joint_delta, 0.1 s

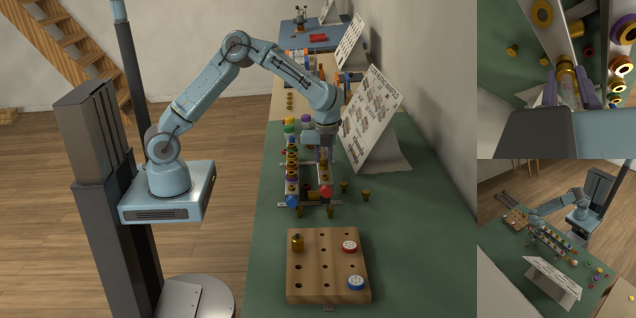R joints -19 44 -48 90 15 74 42, 603 -98 961, 0 1 -100, -98 18 0, 26. Torso joints 488. Base. Camera 538 -1336 1591, -15 89 -44, 99 11 -11

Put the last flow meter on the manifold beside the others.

R467538418501550544721474 B500500500
